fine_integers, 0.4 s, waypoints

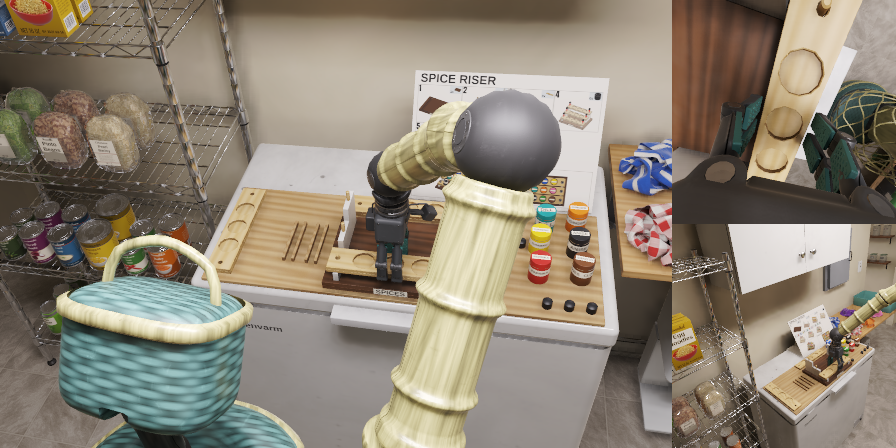R 669 -201 75, 0 1 -100, -99 12 0, 66. Camera -277 -271 1077, 72 14 -68, 11 -99 -8
66873,-20121,7506,-20812,23430,143,6568

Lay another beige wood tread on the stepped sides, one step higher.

67565,-18309,14236,-21665,22633,150,7366
